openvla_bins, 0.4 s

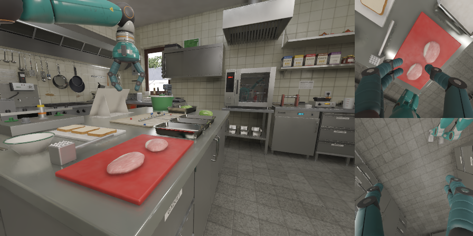R 519 -176 -253, 0 99 17, -71 -12 70, 126, tips 0 -75 146, 12 74 147, -12 74 147. L -182 -115 533, -1 98 21, 99 -2 15, 45, tips 0 32 145, 12 -31 147, -12 -30 146. Base. Head 45 10. Camera 227, 0 -98 -17

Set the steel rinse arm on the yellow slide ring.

128 128 128 128 128 128 255 128 128 128 128 128 128 128 128 128 128 128 128 128 128 128 91 128 128 128 128 128 128 128 128 128 175 121 136 128 128
